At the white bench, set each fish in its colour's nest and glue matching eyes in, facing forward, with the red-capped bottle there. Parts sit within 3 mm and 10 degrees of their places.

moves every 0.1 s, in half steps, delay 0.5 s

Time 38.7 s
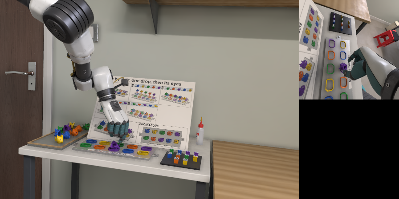C507 R474564492489596525573525437019t515523624i515571626m507543574r490540566l479539559e447471427

R497512503
R497504501
hold
R497498501
Rt500505500i500494500
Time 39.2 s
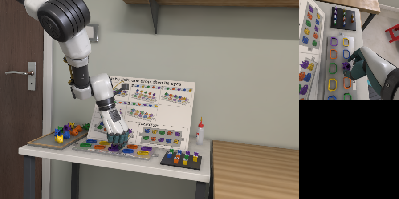C507 R474571493487589543572539442020t515523624i515571626m507543574r490540566l479539559e446471423

hold
hold
Rt500501500
Rt500505499i501493498m500500499r500500499l500500499
Rt501510498i502489497m500500497r500500497l500500497
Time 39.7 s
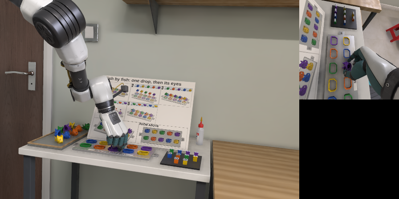C507 R474572493487589544572539443019t515523624i515570625m507543574r490540566l479539559e443475422

Rt501511497i502487496
Rm500500497r500500497
Rt501510497m500500497r500500497l501501498
Rm500500497r500500497l501501498
Rt500510498m500500497r500500497l501501498
Rm500500497r500500497l500500498
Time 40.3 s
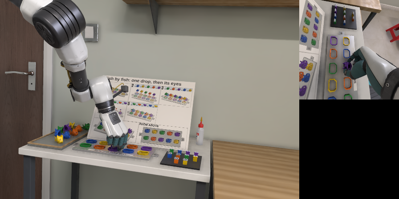C507 R474572493487589544572539442014t515526624i515566625m507543573r490540565l479539558e443475422

hold
Rm500500497r500501497l500500498
R499492502
R500482500
R499470502499500497500m500501498r499501499l500501499
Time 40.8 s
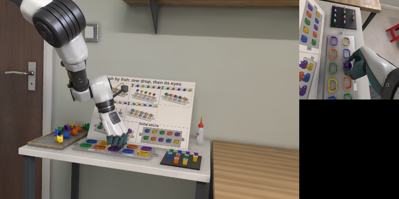C507 R474572493487589544572539442012t516527624i516564625m507543568r490540561l479540555e443474422

R497462501495502496500
R497466503491506492500
R498476506485510489500t502510498m500501500r500502499l500501499
R497486507479516489500
R495490507472518490500
